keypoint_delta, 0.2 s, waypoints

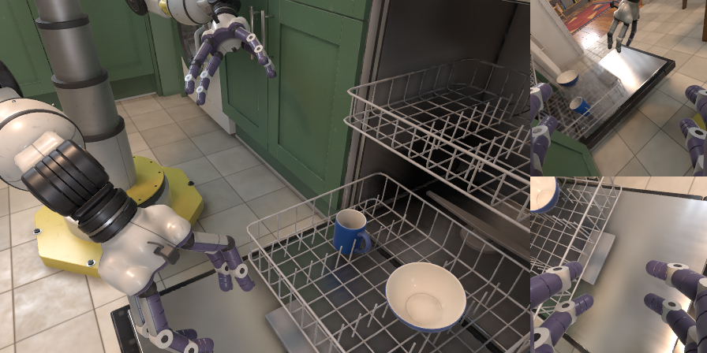R -96 583 397, 57 82 -9, -53 28 -80, 97, tips 29 -68 234, 29 55 234, -29 55 234, -29 -55 234. L -103 386 1017, 10 46 -88, -91 39 10, 202, tips 29 117 235, 29 -117 234, -29 -117 234, -29 117 234. Camera 736, 0 58 81, 100 1 0

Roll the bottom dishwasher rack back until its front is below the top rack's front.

R533526499479514482488505528t500512500i500488500m500488500r500512500 L500500500500500500500500500
